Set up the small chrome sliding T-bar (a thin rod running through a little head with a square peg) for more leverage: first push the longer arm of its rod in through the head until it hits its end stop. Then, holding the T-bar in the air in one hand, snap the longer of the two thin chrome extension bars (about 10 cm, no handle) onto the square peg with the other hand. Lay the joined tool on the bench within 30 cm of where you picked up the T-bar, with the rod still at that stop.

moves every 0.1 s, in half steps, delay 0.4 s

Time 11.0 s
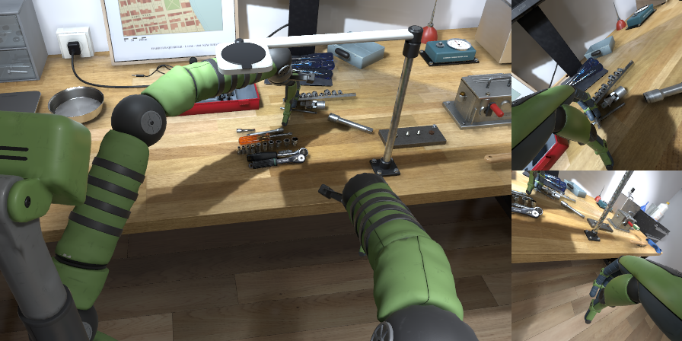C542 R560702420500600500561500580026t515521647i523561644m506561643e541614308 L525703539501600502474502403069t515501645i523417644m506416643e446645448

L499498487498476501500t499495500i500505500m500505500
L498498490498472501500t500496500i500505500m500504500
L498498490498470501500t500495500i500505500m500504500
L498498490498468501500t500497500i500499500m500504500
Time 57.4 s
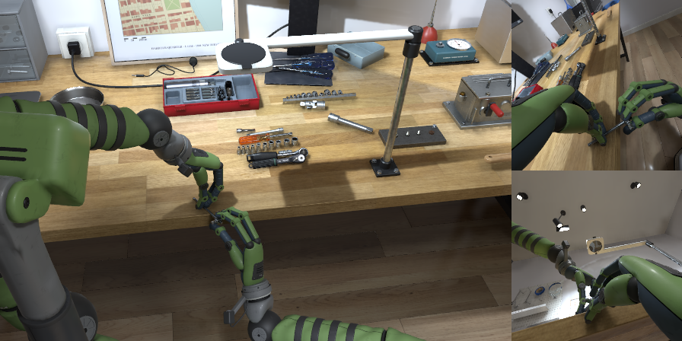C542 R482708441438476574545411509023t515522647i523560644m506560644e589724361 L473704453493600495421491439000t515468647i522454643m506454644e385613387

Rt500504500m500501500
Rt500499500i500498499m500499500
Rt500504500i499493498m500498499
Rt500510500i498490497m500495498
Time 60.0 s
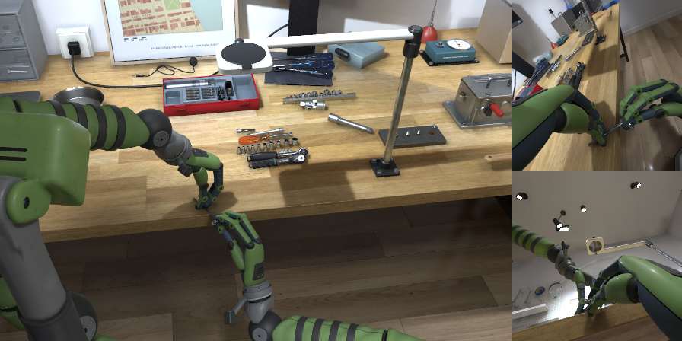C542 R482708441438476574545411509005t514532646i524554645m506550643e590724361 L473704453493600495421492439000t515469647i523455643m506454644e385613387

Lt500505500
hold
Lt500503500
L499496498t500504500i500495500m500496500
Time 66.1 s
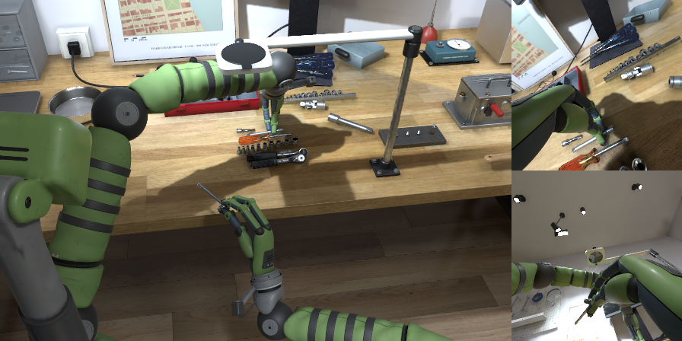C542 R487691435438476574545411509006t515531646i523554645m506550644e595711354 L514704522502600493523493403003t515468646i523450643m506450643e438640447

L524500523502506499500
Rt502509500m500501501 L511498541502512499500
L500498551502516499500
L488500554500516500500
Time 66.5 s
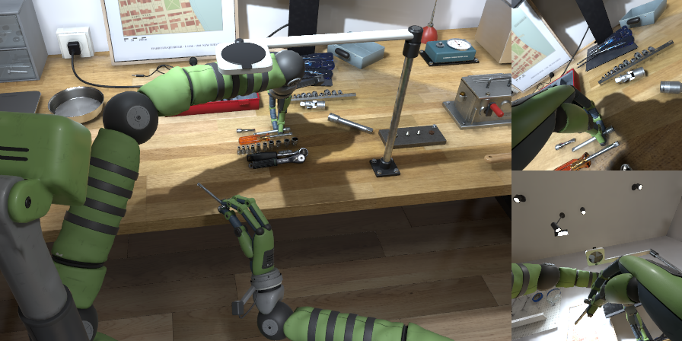C542 R487691435438476574545411509006t515531646i523554645m506550644e595711354 L520704523501600493523493403003t515468646i523450643m506450643e444644448

L468500540
L447500524
L426498507e430472503
L411500497
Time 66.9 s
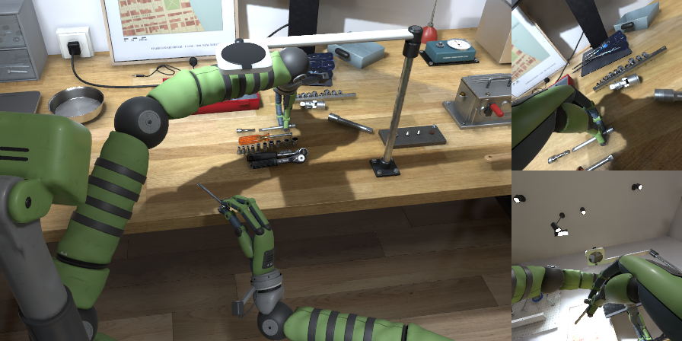C542 R487691435438476574545411509006t515530646i523553644m506551644e595711354 L522704529501600493517493402003t515468646i523450643m506450643e447648450

L402500490m499502500
L401500486t501492499i500503498
L400500484
L398500485t501494500i500502499m500501500
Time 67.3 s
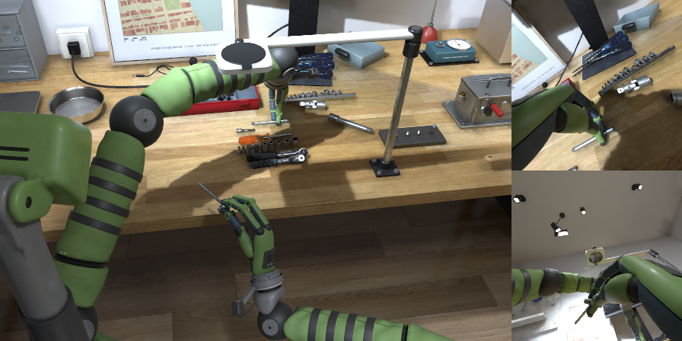C542 R487691435438476574545411509006t515530646i523553644m506551644e595711354 L514704533501600493513493401003t515468646i523451643m506450643e438645451

L398500485
L400500484
L400500484
L400500484500502500500
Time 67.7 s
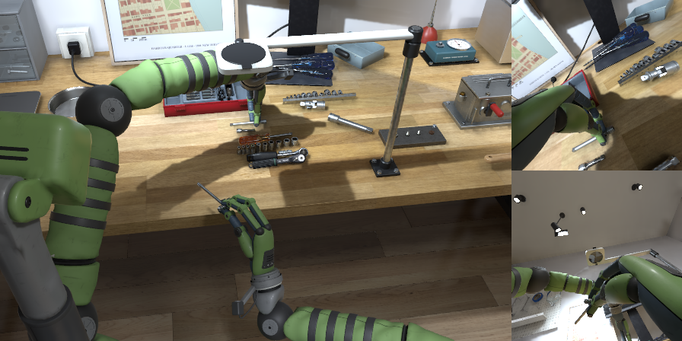C542 R487691435438476574545411509006t515530646i523553644m506551644e595711354 L501704532501600493513493401003t515468646i523450643m506450644e428640449

L403500477500508500500
L406500467500516500500
L413500456500522500500
L419500449500528500500
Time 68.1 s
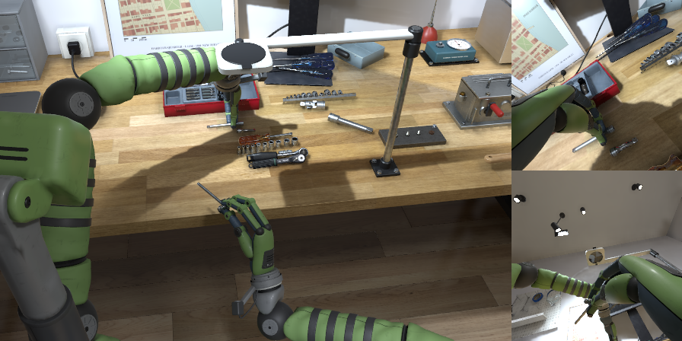C542 R487691435438476574545411509006t515530646i523553644m506551644e595711354 L485704530501600493513493401003t515468646i523450643m506450644e416633443

Rm500500499 L438500442500536500500t499495500
L459500436500542500500
L475500435500548500500
L482500434500550500500
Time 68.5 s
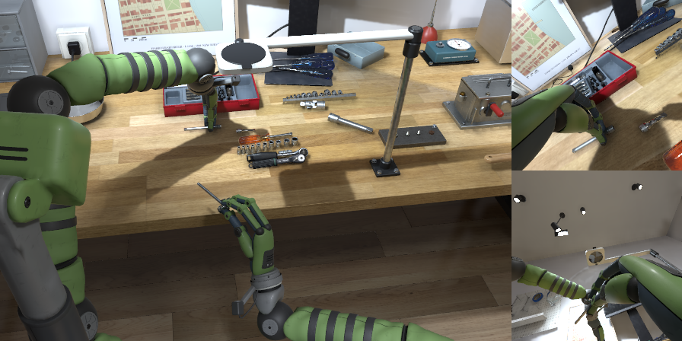C542 R487691435438476574545411509006t515530646i523553644m506551644e595711354 L469704524501600494505494400003t515468646i523450643m506450644e402625432

L483500434500550500500
L485500433498550501500
L485500433498550501500
L485500433498550501500
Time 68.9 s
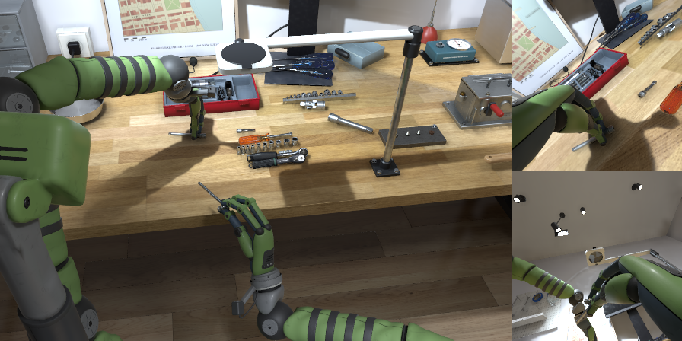C542 R487691435438476574545411509007t515530646i523553644m506551643e595711354 L462704516499600494486494401003t515468646i523450643m506449644e397621424

L485500433500550500500
L483500434500550500500
L483500434500552500500
L483500434500552500500
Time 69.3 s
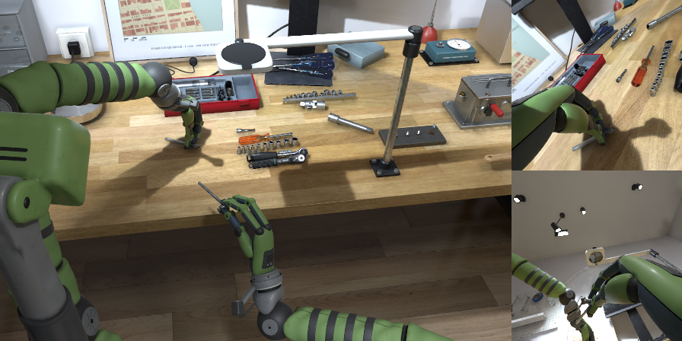C542 R487691435438476574545411509007t515530646i523553644m506551643e595711354 L459704506497600494460493409003t514468646i523450643m506449644e393618415

L485500433500550500500
L485500433499550498500
L486500435497550499500
L486500435497552499500
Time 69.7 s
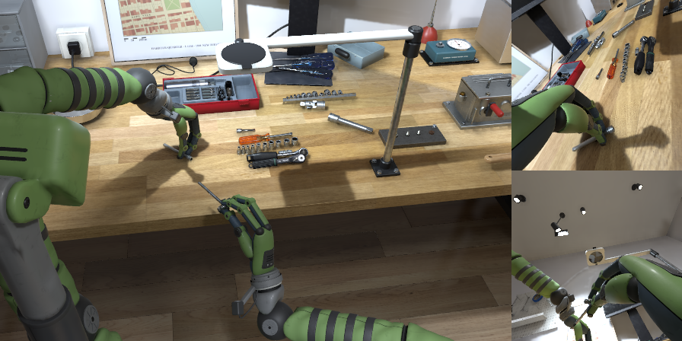C542 R487691435438476574545411509007t515530646i523553644m506551643e595711354 L457704496495600495436493423003t514468646i523450643m506449644e391615406

L486498435499552498500
L487498432500552500500e501494468
L485498433500552500500
L485498433500550500500t501495500i499501500m500502499
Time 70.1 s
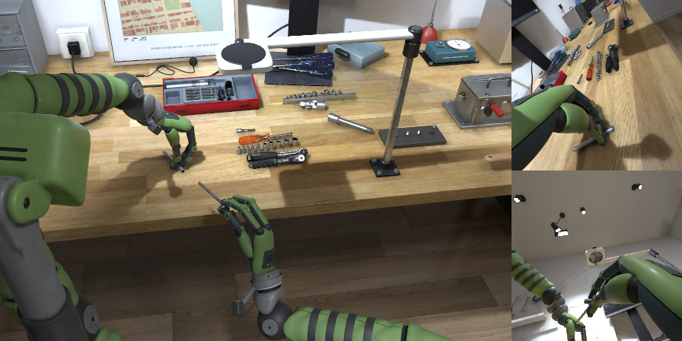C542 R487691435438476574545411509007t515530646i523553644m506551643e595711354 L454704486494600497418493443003t514468646i523450643m506449644e390613398

L485500433499550498500
L487498437499548498500
L489500453498536501500
hold
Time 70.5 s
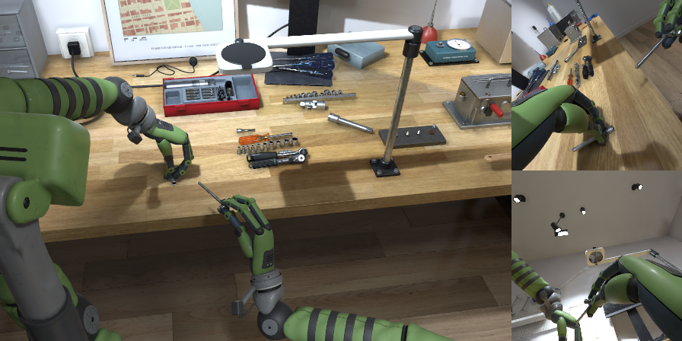C542 R487691435438476574545411509007t515530646i523553644m506551643e595711354 L451704476493600498406493468003t514468646i523450643m506449644e390612393

hold
hold
hold
hold
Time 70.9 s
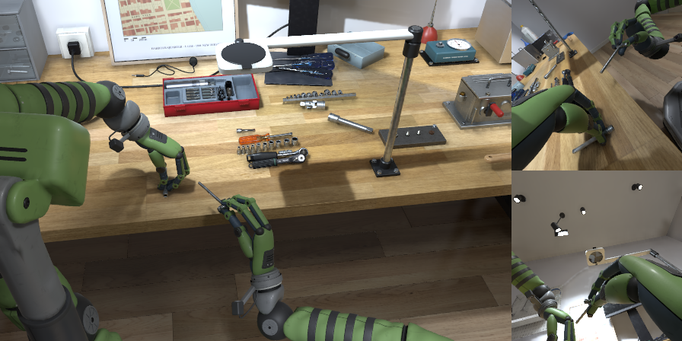C542 R487691435438476574545411509007t515530646i523553644m506551643e595711354 L449704466494600500401494492003t515468646i522449643m506449644e389612389

L496498478500516500500
L490498457500528500500
L489500436500528500500
L490500427
L493500424
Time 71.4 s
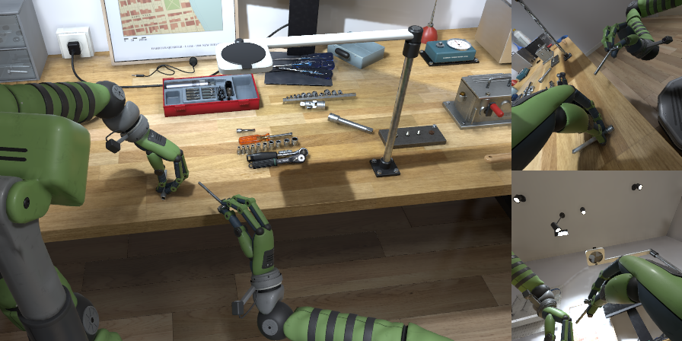C542 R487691435438476574545411509007t515530646i523553644m506551643e595711354 L449704465493600500400493496003t515468646i522449643m506450644e389612388

L493500424
L492500428
L494500438
L496500456e503500456
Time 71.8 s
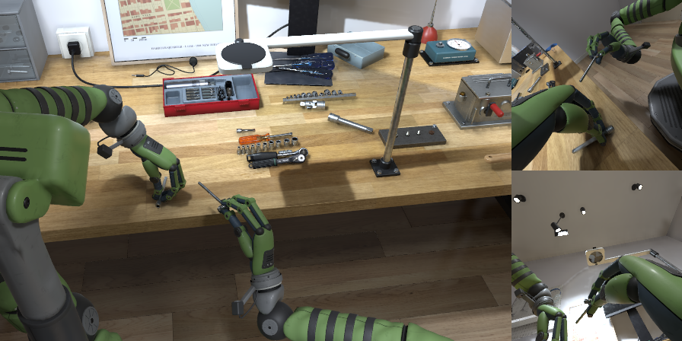C542 R487691435438476574545411509007t515530646i523553644m506551643e595711354 L447704457493600501401493509003t515468646i522449643m506450644e388612383

hold
hold
hold
hold
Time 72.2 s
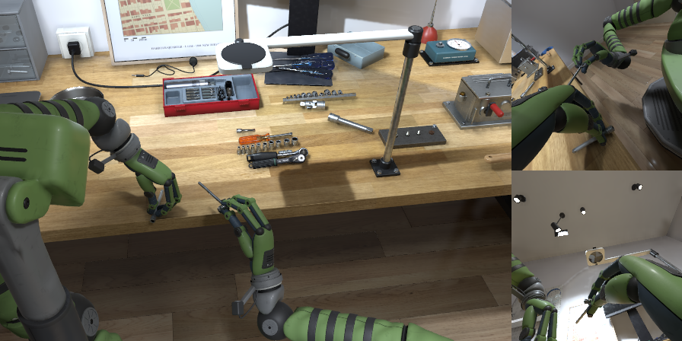C542 R487691435438476574545411509007t515530646i523553644m506551643e595711354 L446704446493600501401493510003t515468646i522449643m506450644e387612373

L498498488
L497498480
L497500480
Lt500497500m500501500
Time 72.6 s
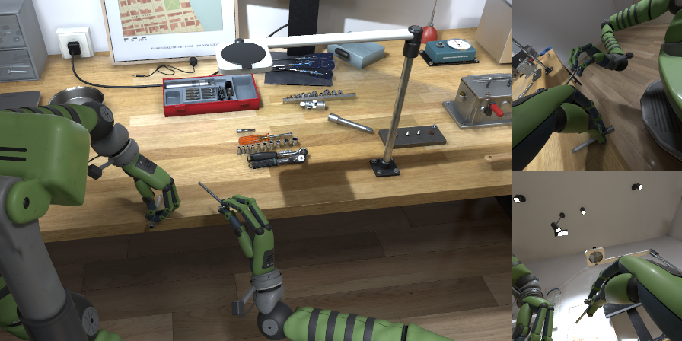C542 R487691435438476574545411509007t515530646i523553644m506551643e595711354 L446704443493600501401493510003t515467646i522450643m506450644e388612370

L500498494t500499500i500501500
Lt500501500i500499500m500499500
L499496498t500502500i500498500m500498500
L499496498501500497500t500503500i500497500m500497500
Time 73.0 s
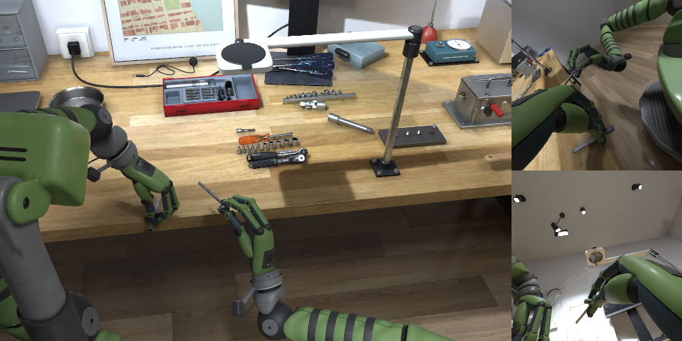C542 R487691435438476574545411509007t515530646i523553644m506551643e595711354 L446704441493600501401493510002t515467646i522450643m506450644e387612367

L497496493501498491500t500503500i500497500m500497500
L494498485499494485500t500506500i500494500m500494500
L494504485499494485500t500506500
L496510491
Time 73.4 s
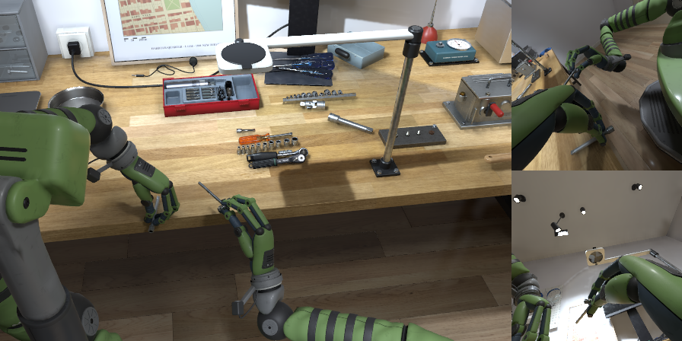C542 R487691435438476574545411509007t515530646i523553644m506551643e595711354 L446704441493600500401493510005t515468646i522449643m506448644e387612367

L499514496i501498500
L499514498
L499510498t500501500
hold
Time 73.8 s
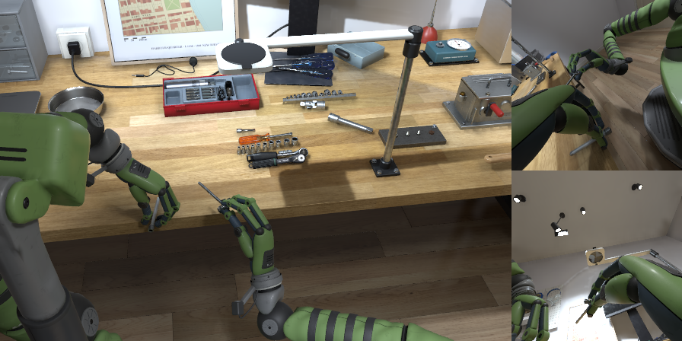C542 R487691435438476574545411509007t515530646i523553644m506551643e595711354 L446704439499600500400499507017t515474647i522443643m506442644e386613364

hold
hold
hold
Lt500495500i500504501m500505500
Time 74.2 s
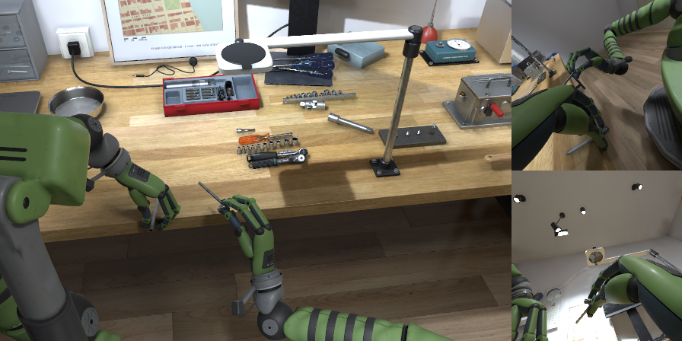C542 R487691435438476574545411509007t515530646i523553644m506551643e595711354 L446706439501600500400501507019t515476647i523441643m506442644e386613365

hold
Lt500495500i500505500m500505500
Lt500496500i500506500m500504500
Lt500498500i499503499m500501499
Lt501492500i499505498m500502499
Lt501486499i498507496m500503498
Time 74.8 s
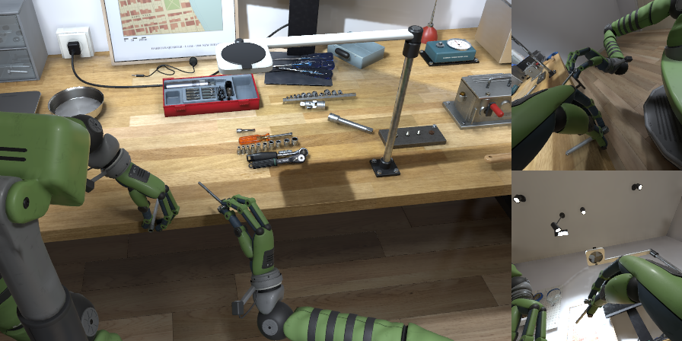C542 R487691435438476574545411509007t515530646i523553644m506551643e595711354 L446706439500600500400500507013t515473647i523444644m506446644e386613365

Lt502484499i498509496m500504498
Lt502485499i498510496m500506498
Li498511496
hold
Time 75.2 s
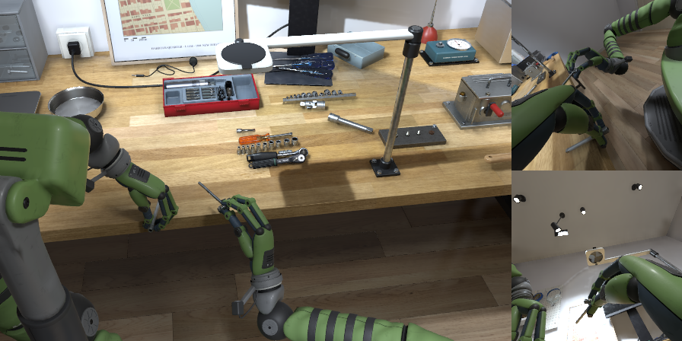C542 R487691435438476574545411509007t515530646i523553644m506551643e595711354 L446706439500600500400500507007t514470647i523447644m506448643e386613365

hold
L499490498
L498476501
L496452519
